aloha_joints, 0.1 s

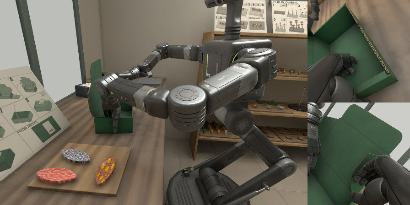R joints 97 51 -109 113 -2 -29 94, 571 -97 905, 50 32 -81, 68 44 59, 20, tips 15 29 125, 21 63 125, 4 64 125, -12 65 122, -27 67 109. L joints 77 29 -73 77 92 -72 -46, 543 94 802, 0 15 -99, -5 99 15, 77, tips 15 -7 124, 21 -110 121, 4 -89 124, -13 -95 122, -27 -95 107. Torso joints 219. Base. Camera 454 762 1167, -10 -93 -35, -99 10 4
[1.345, 0.514, -1.275, 1.336, 1.602, -1.253, -0.804, 0.81, 0.015, -0.007, 0.124, 0.021, -0.110, 0.121, 0.004, -0.089, 0.124, -0.013, -0.095, 0.122, -0.027, -0.095, 0.107, 1.698, 0.890, -1.898, 1.976, -0.039, -0.510, 1.648, 0.20, 0.015, 0.029, 0.125, 0.021, 0.063, 0.125, 0.004, 0.064, 0.125, -0.012, 0.065, 0.122, -0.027, 0.067, 0.109, 0.219, 0.000, 0.000, 0.000]

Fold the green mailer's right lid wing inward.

[1.343, 0.505, -1.291, 1.324, 1.587, -1.262, -0.799, 0.63, 0.015, -0.011, 0.124, 0.021, -0.108, 0.123, 0.004, -0.086, 0.125, -0.013, -0.094, 0.122, -0.028, -0.096, 0.107, 1.687, 0.799, -1.879, 1.971, 0.001, -0.678, 1.659, 0.21, 0.015, 0.029, 0.125, 0.021, 0.065, 0.125, 0.004, 0.065, 0.125, -0.012, 0.065, 0.122, -0.027, 0.067, 0.109, 0.219, 0.000, 0.000, 0.000]
